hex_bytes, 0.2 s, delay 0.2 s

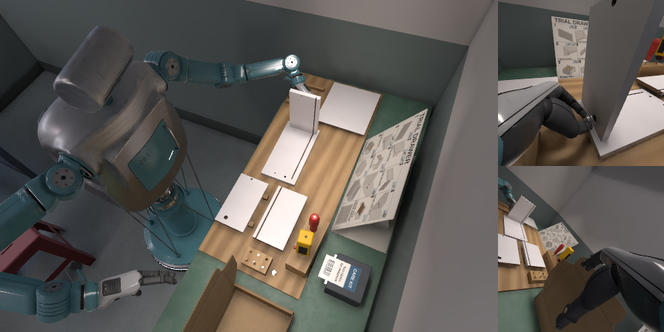R -335 864 187, 41 91 10, 88 -42 22, 96, tips 15 -12 123, 21 106 124, 4 106 125. L 99 1112 894, -30 71 -63, -90 0 43, 2, tips 15 -33 124, 16 -58 126, 6 -44 65. Base. Camera 1172, -9 85 52, 99 11 0

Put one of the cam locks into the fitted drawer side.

8008008008008008000008008008008008008008008008007F77F981E8099287F8FFF800800800800800800800800800800800800
